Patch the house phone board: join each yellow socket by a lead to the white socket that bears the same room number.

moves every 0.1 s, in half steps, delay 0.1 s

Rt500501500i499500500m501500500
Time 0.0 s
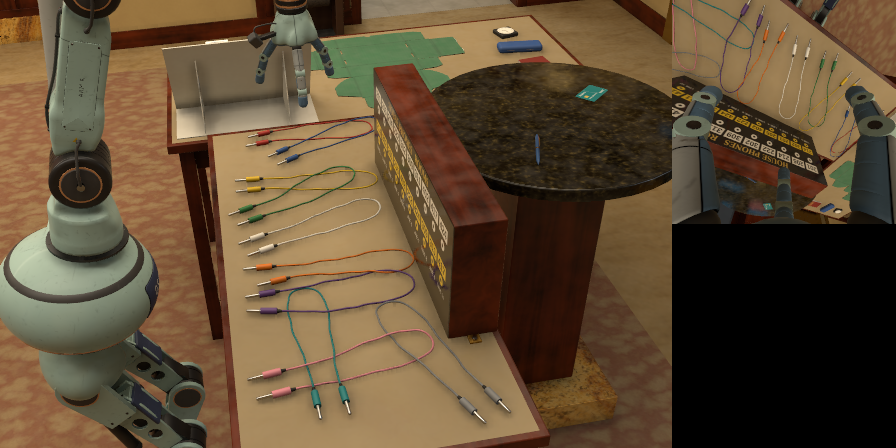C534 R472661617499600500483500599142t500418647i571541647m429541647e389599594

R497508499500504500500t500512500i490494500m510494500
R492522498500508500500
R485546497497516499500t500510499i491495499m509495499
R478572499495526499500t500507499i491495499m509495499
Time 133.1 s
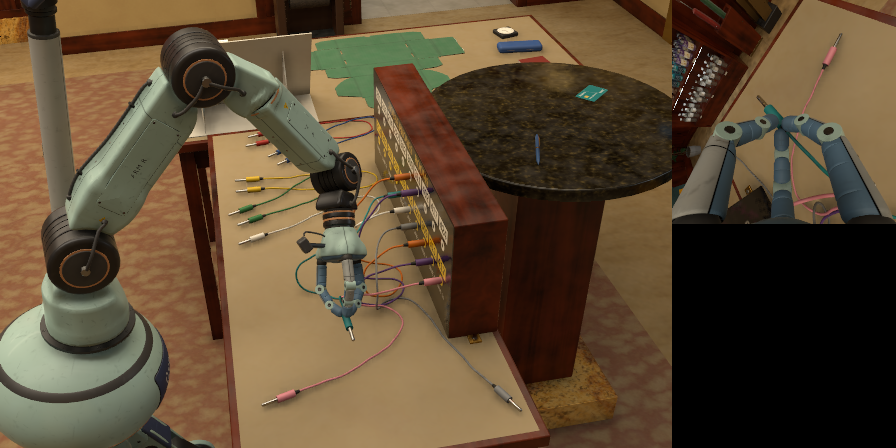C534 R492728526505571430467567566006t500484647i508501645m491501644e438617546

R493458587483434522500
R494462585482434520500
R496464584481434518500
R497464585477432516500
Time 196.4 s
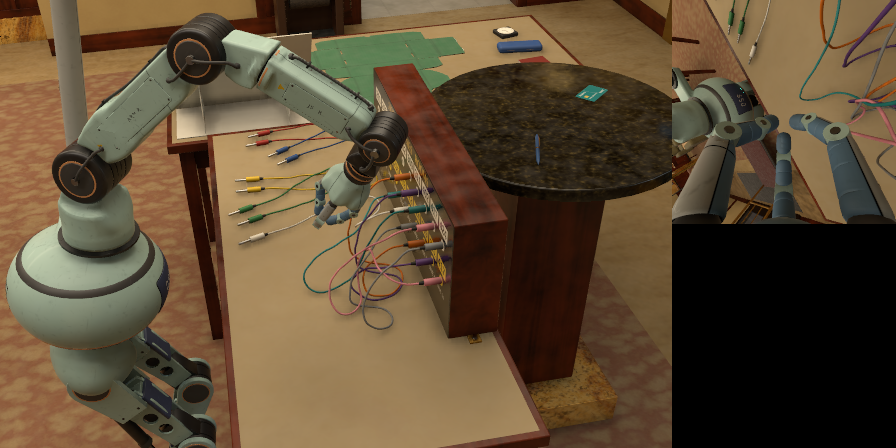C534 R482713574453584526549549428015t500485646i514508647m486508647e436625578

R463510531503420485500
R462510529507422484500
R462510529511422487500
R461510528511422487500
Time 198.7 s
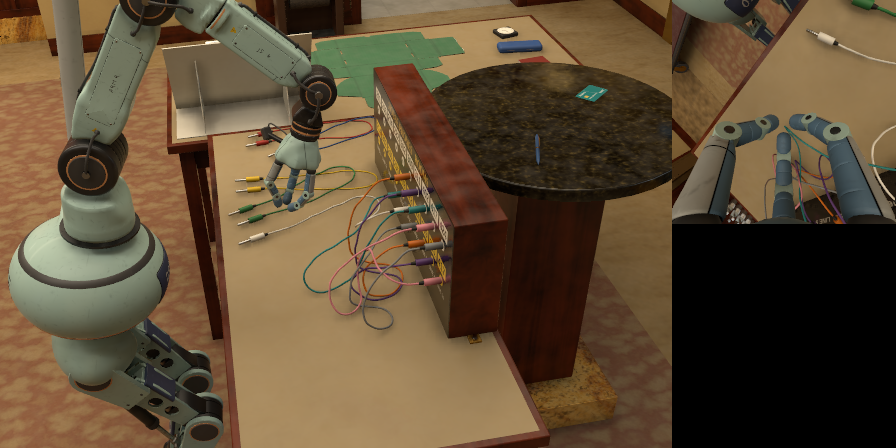C534 R463717596469594487586534537015t500485646i514508647m486508647e412606604

B501534500
B501536500
B501537500
B500537500
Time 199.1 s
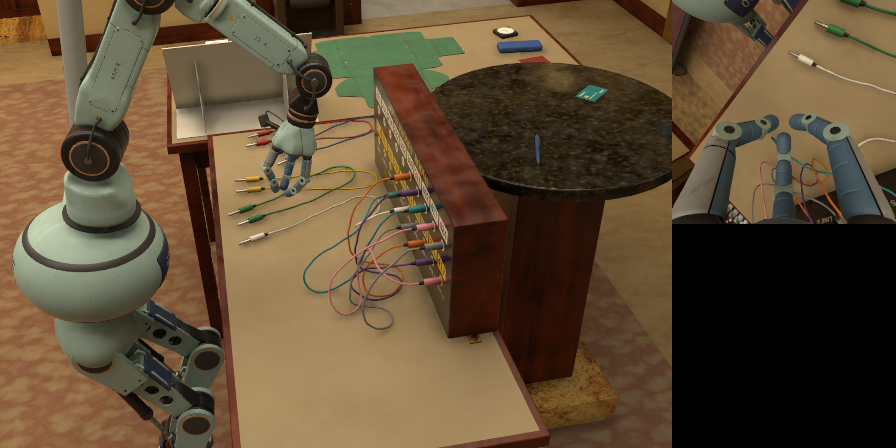C534 R461717610469594486586534537015t500485646i514508647m486508647e410606618

B500536500
B501533501
B501530501
B501528500
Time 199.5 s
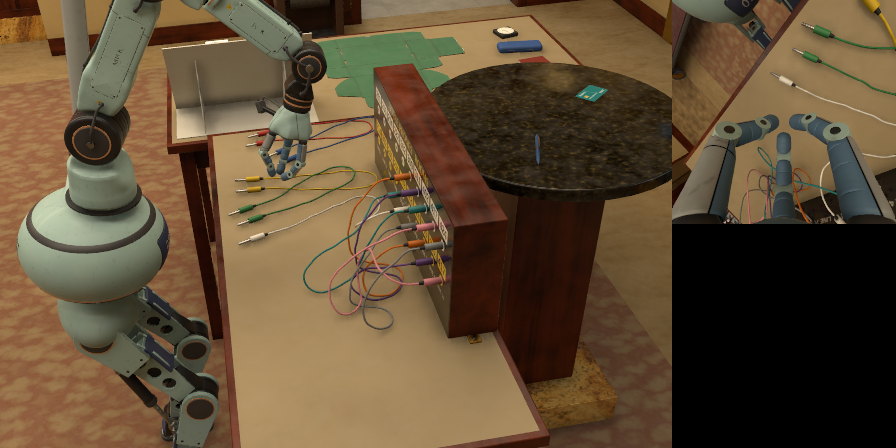C534 R458716626469594486586534537015t500485646i514508647m486508647e407606634

B500525500
B500520500
B500515500
B500510500
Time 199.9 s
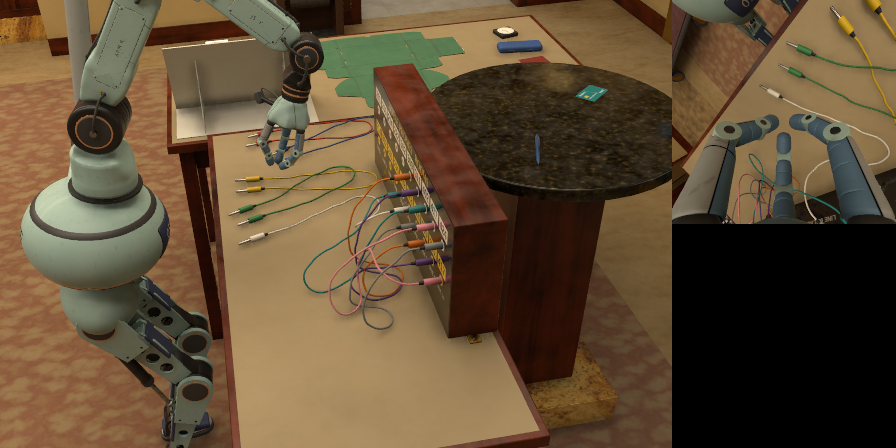C534 R456716636469594486586534537015t500485646i514508647m486508647e405606644

B500505500
hold
hold
R498510508499498505500
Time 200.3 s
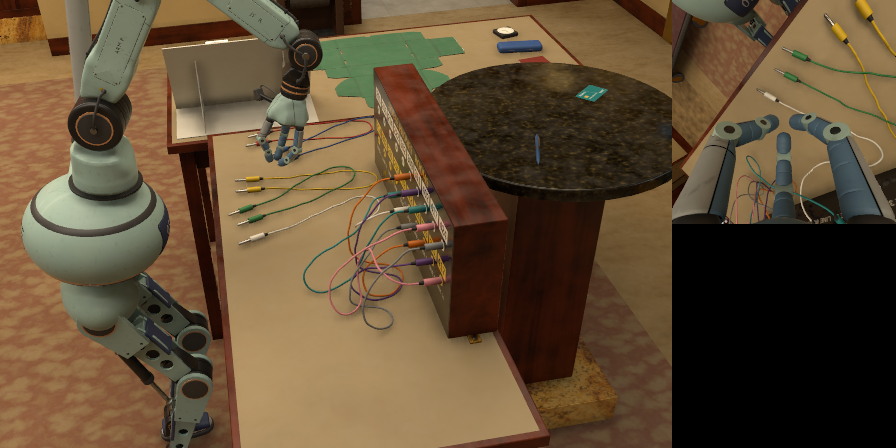C534 R456716639469594486586534537015t500485646i514508647m486508647e405606647

R496524521494496510500
R494542538491494519500
R492558553487490526500
R486574564486488531500
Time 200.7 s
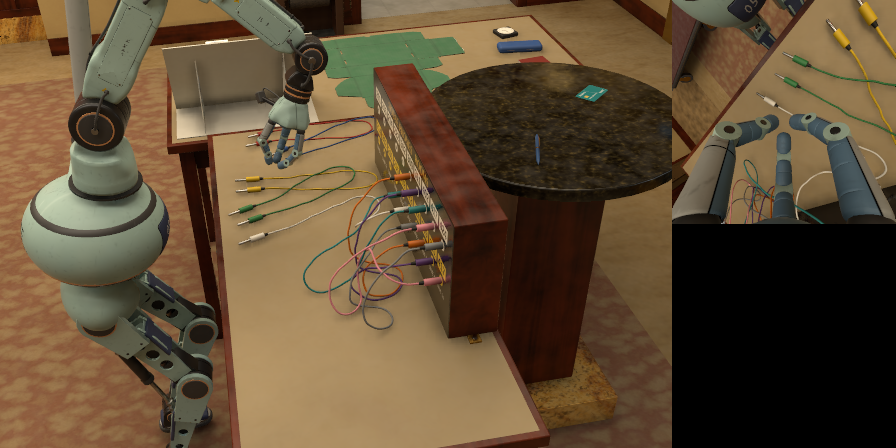C534 R455721643462591482582542538015t500485646i514508647m486508647e411610649

R482584564484488532500
R479588547486490524500
R476590530490494518500
R478570510496498509500
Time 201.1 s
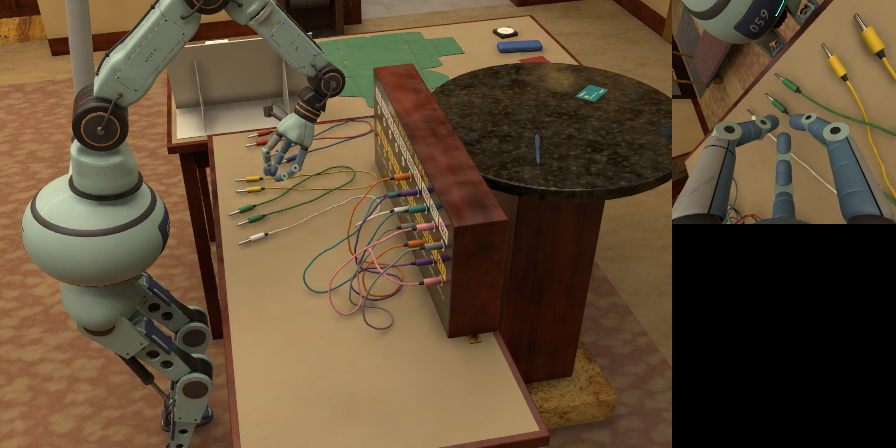C534 R451738655445577468567563538015t500485646i514508647m486508647e428625660

R486550499499498503500
R491530496
R495516499
hold
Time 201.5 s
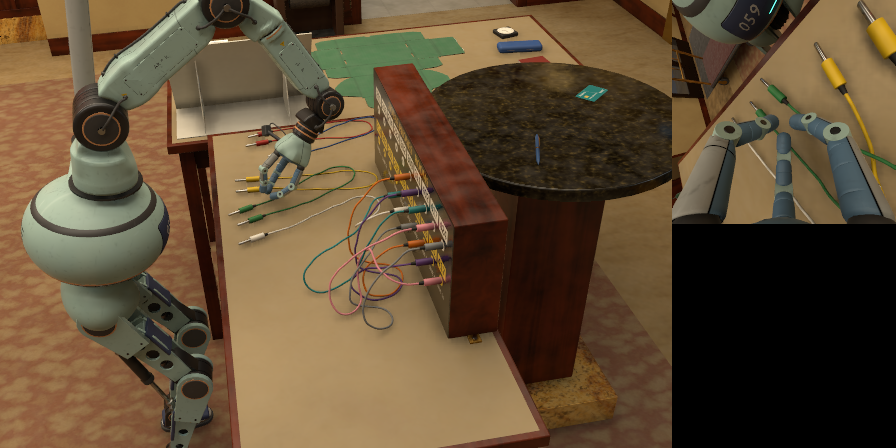C534 R447750656442574465564567538015t500485646i514508647m486508647e434633663

R499500498
hold
hold
hold
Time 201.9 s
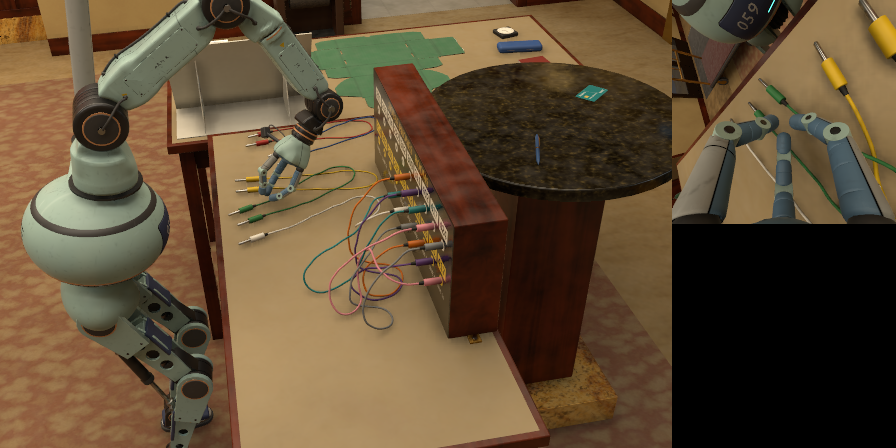C534 R447751656443574466564567538015t500485646i514508647m486508647e434633663

R486502496
R472504491
R461508488500502500500
R458518488
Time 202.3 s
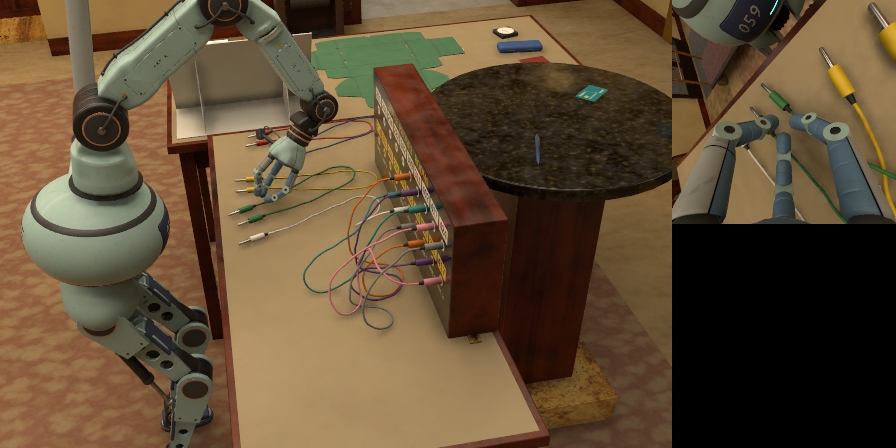C534 R443751654443574466564567538015t500485646i514508647m486508647e433632663

R469528490
R481534495
R492528498
R498516501
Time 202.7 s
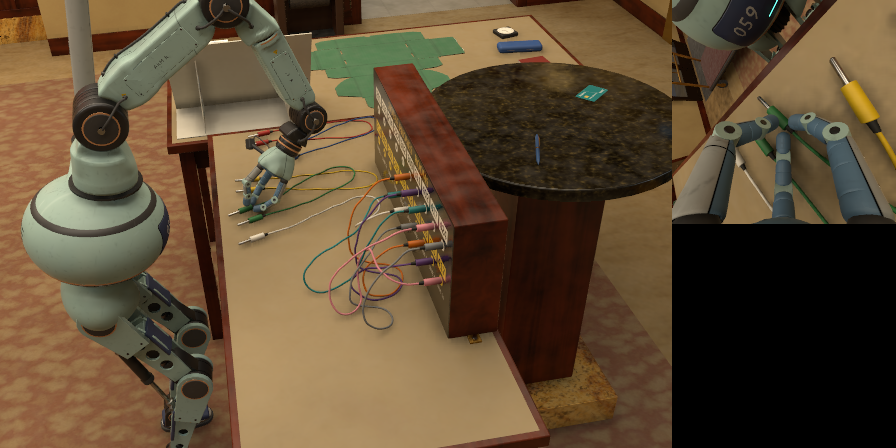C534 R437757653442574466564567537013t500485646i512505646m487505646e433633663

Rm499505501
Ri503506502
R499508498i503508502m498507502
Rt500500501i504509503m498508503
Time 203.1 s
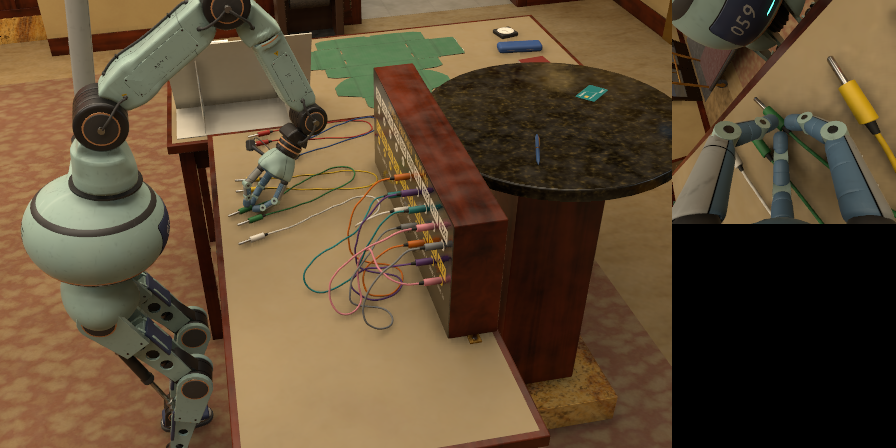C534 R437757653442574466564567537012t500484646i512503645m487503645e434634663

R499508498m498509503
Ri504510504m497510504
Ri483495492m516495493
Ri479493489m521494490
Rt500501500i481494491m518495491
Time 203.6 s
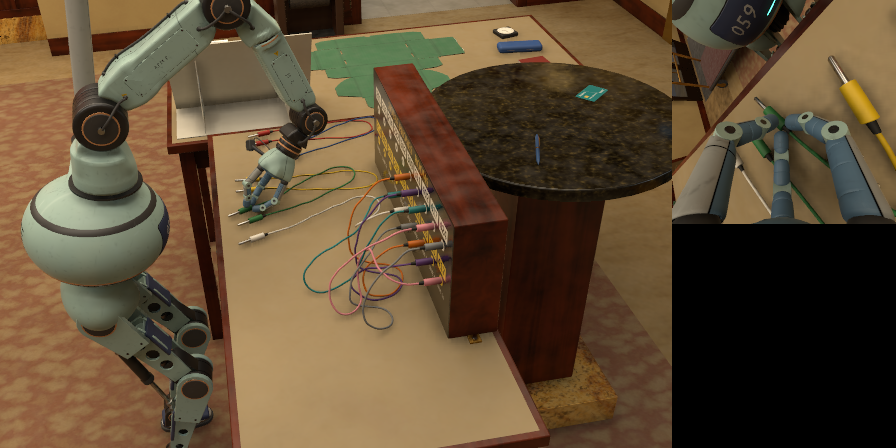C534 R437757653442574466564567537010t500484647i511503644m489503645e434634663

Rt500503499i484497492m514496493
Rt500504499m514497493
Ri484498492
hold
hold
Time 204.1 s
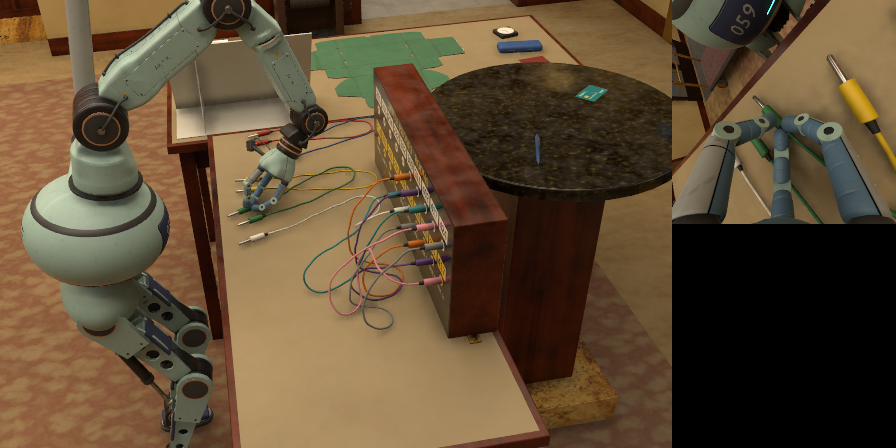C534 R437758653442574466564567537007t500482648i508501644m492501644e434634663

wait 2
R496490498
R499470498502496499500
R506438499505484497500
R515416498509470495500t500502499
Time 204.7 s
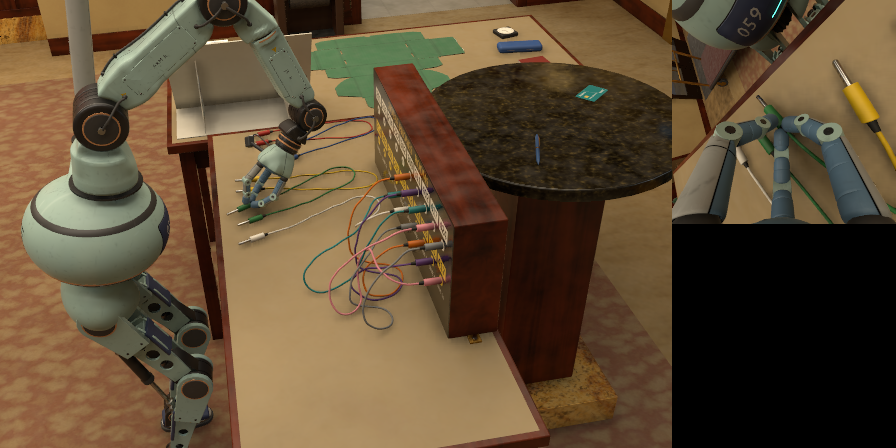C534 R437753653443575465563567540006t500484647i508501645m491501645e432632663

R524414498515452494500t500501500
R532426495520436495500m515497492
R538442494521426500500
R542454492519422505500
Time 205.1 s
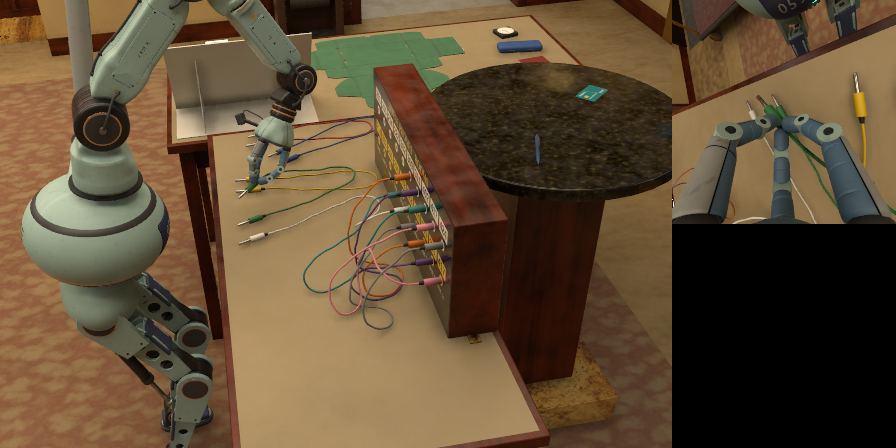C534 R443736651462582457544557569007t500483648i508501645m491501645e419617661

R543468494519420512500
R542478492515422517500
R542482492507422519500
R543486494501422522500
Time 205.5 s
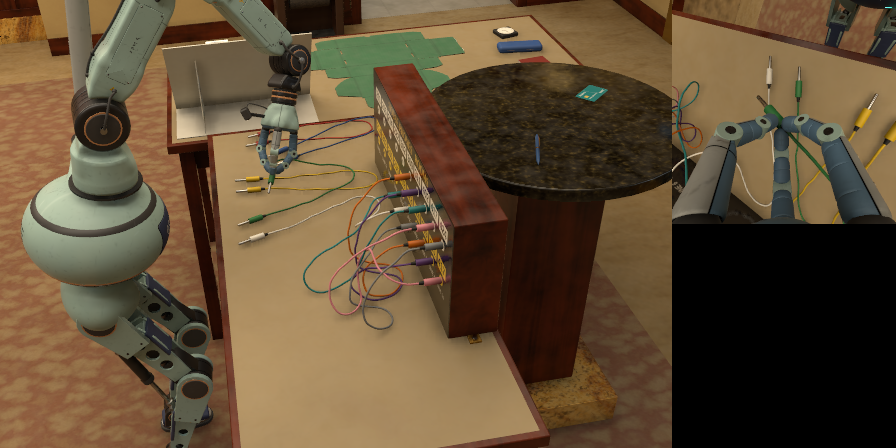C534 R453730649482585451491548587007t500483648i508501645m491501645e411611660

R544488495494420525500
R541490495486420524500
R540494493480420521500
R540496493473422518500
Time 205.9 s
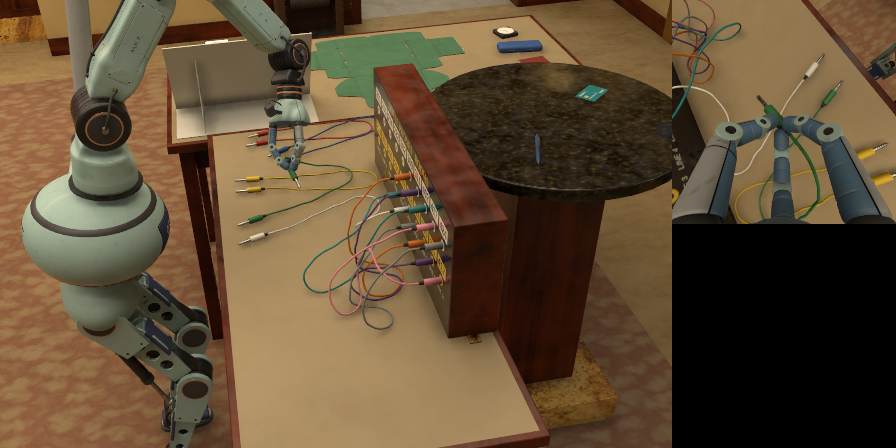C534 R463727648499580440436545562007t500483648i508501645m491501645e410611662

R540498493468422512500
R542502492467422508500
R545504490466424501500
R549508488464424498500
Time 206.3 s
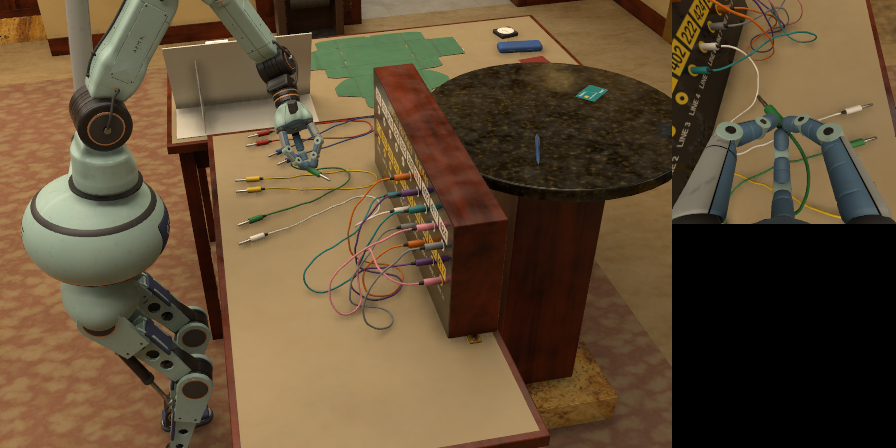C534 R473727646530566432411546505007t500483648i508501645m491501645e411613665

R558514485466426494500
R568520481467428491500
R577526481473438490500
R579532481481450488500
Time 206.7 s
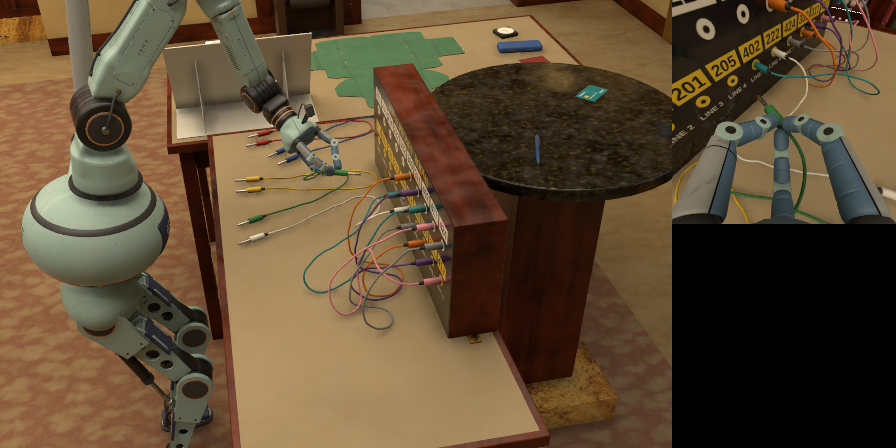C534 R488729643567549444426543449007t500484648i508501645m491501645e416616665

R568528481490470492500
R553522483495486496500
R532514488498494497500
R516508495
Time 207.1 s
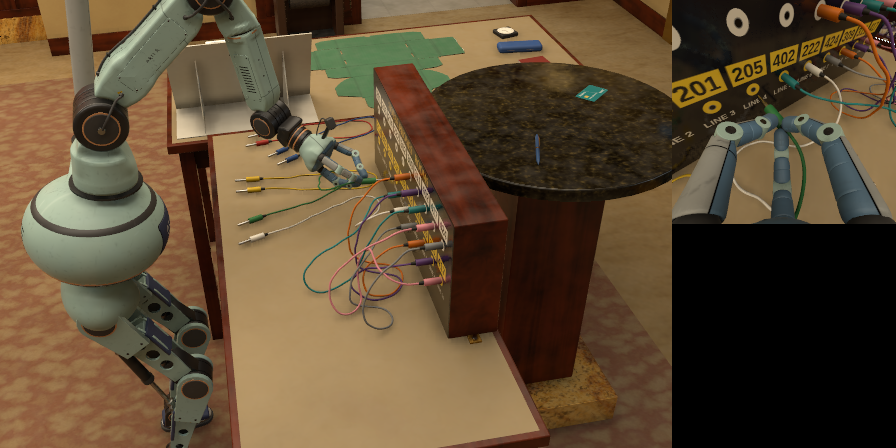C534 R502735640579542455439541432007t500484648i508501645m491501645e427625661

R505504497
R502500499
hold
hold
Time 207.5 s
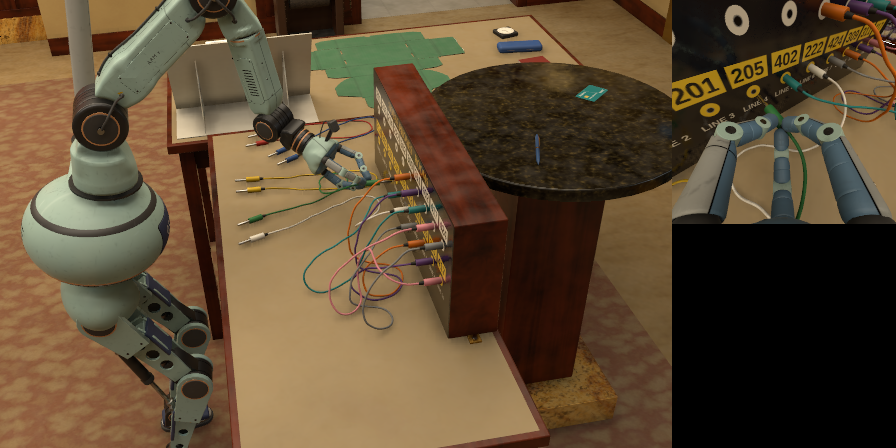C534 R503735639579541455440542432007t500484648i508501645m491501645e428626660

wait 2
R502498499501496497500
R503498498501492497500
R503500498501494497500
R506500499
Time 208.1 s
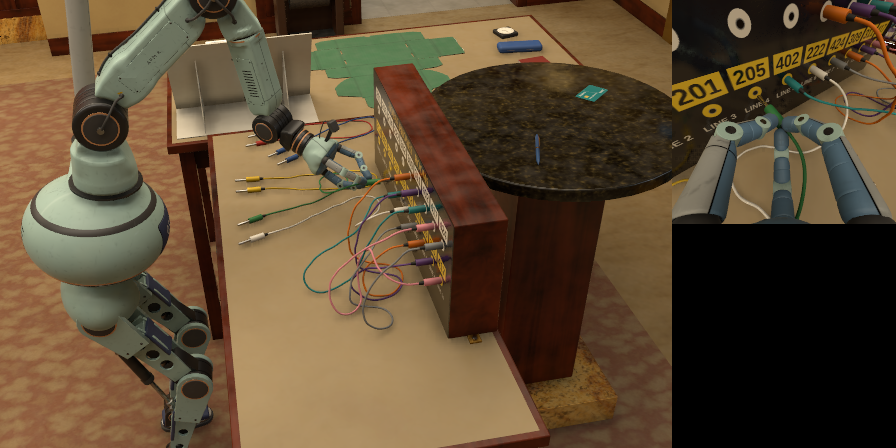C534 R503735639581540458442543430007t500484648i508501645m491501645e429626660

R513500502
R518500503
R524500505
R525498506
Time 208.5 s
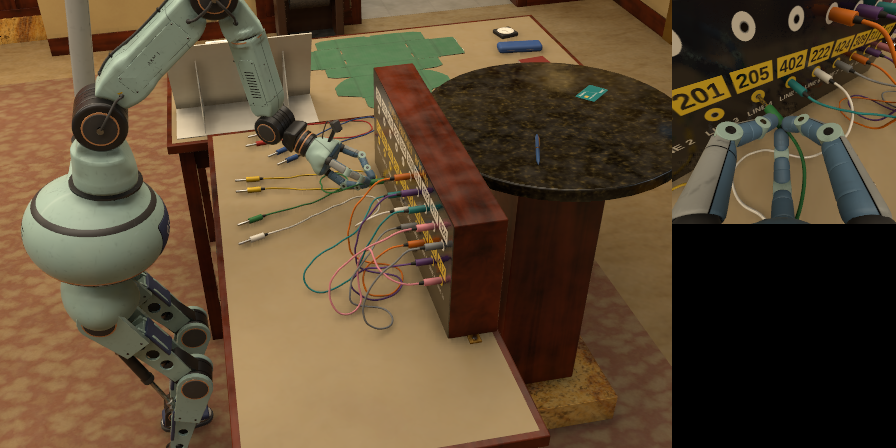C534 R506735639582540458443543430007t500484648i508501645m491501645e429627659

R526498508
R526498508
R527498507
R530498508i485495491
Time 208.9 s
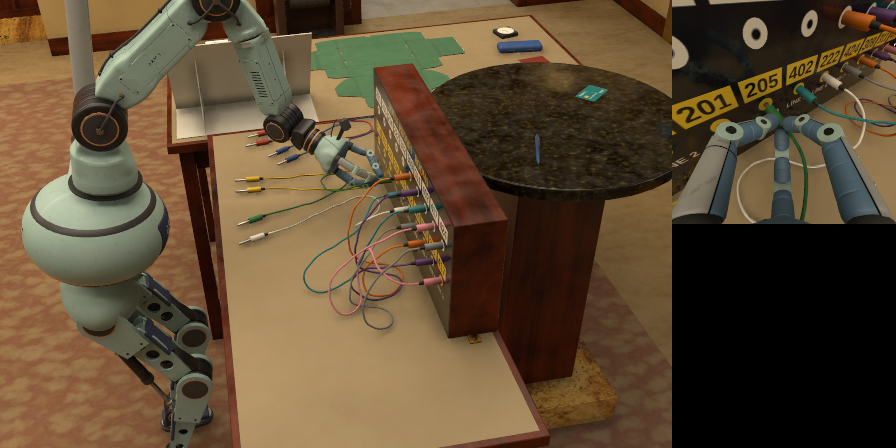C534 R510735641581540458443543430007t500484647i508503645m491502645e430628660

R526498505m515494491
R520500502
hold
R515500503i484494491m515494492
